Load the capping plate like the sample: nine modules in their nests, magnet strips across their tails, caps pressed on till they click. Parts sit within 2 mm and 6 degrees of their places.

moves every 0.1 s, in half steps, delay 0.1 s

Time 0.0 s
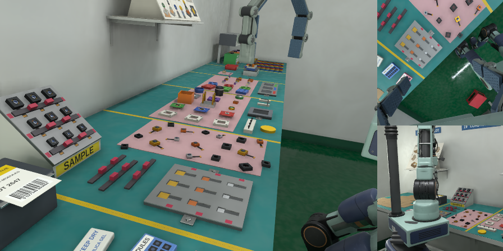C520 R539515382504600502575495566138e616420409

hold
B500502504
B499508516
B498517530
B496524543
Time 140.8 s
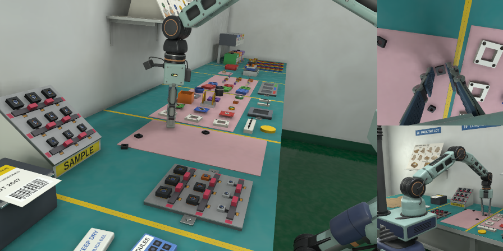C520 R493578471500600500492500600023e560465433

hold
hold
hold
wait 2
R500484500
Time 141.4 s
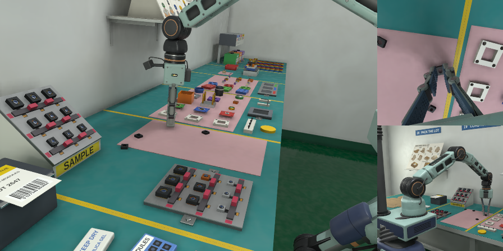C520 R493577471500600500492500600016e560465433

R501468498
R505462487
R509468471500504500500
R515478442500508500500
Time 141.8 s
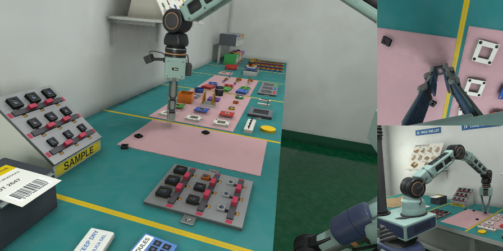C520 R493571469500600500493500600016e562459430

R522492417498512499500
R528500397498514499500
R531500392500514500500
R533500388500514500500
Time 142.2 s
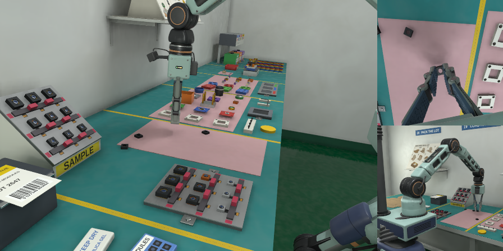C520 R498570450500600500502500600016e566448419

R531500387498516499500
R531500387498516499500
R534500387498516499500
R533500388498516499500
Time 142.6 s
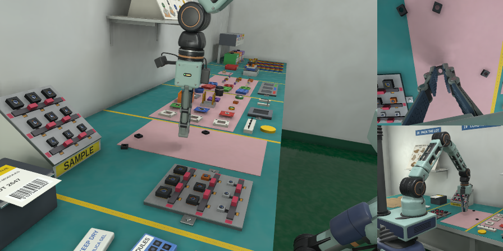C520 R505570426499600501513500599016e570440406

R532500390498516499500
R530502389498514499500
R531502392498514499500
R526506410499512497500
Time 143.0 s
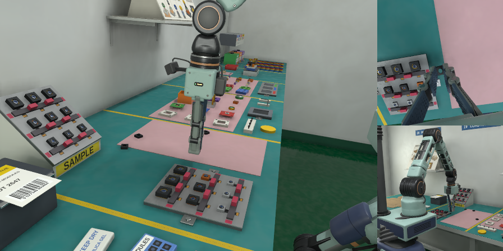C520 R512570402499600500525500597016e574436394

R520510434498510499500
R510512460498506499500
R505510482
R500504496
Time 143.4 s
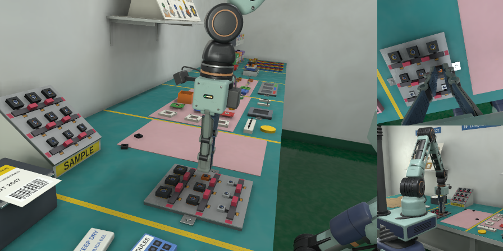C520 R516572389500600500531500595016e574436389

R501502498500500500497
R500500500500500500505
hold
hold
